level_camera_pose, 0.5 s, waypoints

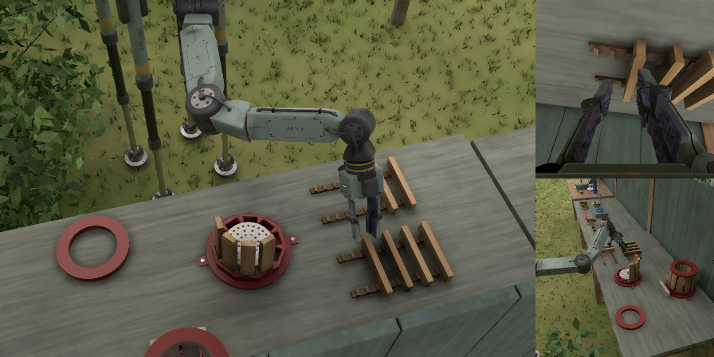R 273 1173 686, 16 82 -55, 92 8 38, 30. Base. Camera 2058, 4 82 57, 100 -5 0
R568793421516582445592508538030 B500500500

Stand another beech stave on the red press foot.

R572796421516582446596500528030
